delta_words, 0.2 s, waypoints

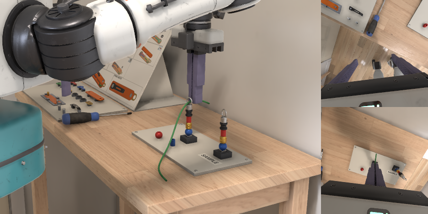R 83 336 1228, -1 100 0, 64 0 -77, 2. L -287 321 1266, 0 100 0, 89 0 -45, 128. Base. Camera 448, 0 28 96, 100 0 0

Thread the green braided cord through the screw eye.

R right 6 up 5 away 5 tipaway 0 close 2
